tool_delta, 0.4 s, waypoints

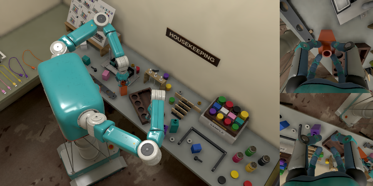R 132 1276 696, 0 100 -1, -41 1 91, 35, tips 0 -24 123, 24 0 123, 0 24 123, -24 0 123. L -60 1418 1038, 0 100 0, 43 0 90, 36, tips 0 25 123, 25 0 123, 0 -25 123, -24 0 123. Base. Camera 1545, 3 83 56, 100 -4 0

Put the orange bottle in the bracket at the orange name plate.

R500499501500500499501t500500500i500500500m500500500r500500500 L500501500500500500486t500492500i493500500m500507500r506500500 B500500500
